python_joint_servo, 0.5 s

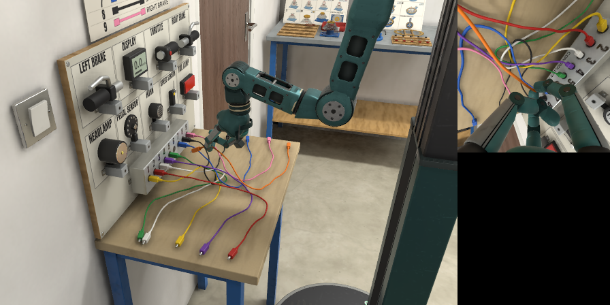R joints 4 3 104 -1 -112 -3, 465 -26 924, 57 -2 -82, 82 -1 57, 14, tips 0 29 104, 8 4 148, -7 4 148. Torso joints 816. Base. Camera 116 970 1511, 25 -83 -50, -96 -29 0
arm.servo_j([0.071, 0.045, 1.821, -0.013, -1.951, -0.053])
arm.gripper.move(0.014)
arm.move_thumb(0.000, 0.029, 0.104)
arm.move_index(0.008, 0.004, 0.148)
arm.move_middle(-0.007, 0.004, 0.148)
torso.move(0.816)
base.move(0.000, 0.000, 0.000)

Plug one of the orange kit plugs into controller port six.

arm.servo_j([0.060, -0.049, 2.014, -0.043, -1.950, -0.170])
arm.gripper.move(0.011)
arm.move_thumb(0.000, 0.029, 0.105)
arm.move_index(-0.006, -0.003, 0.139)
arm.move_middle(0.006, -0.003, 0.139)
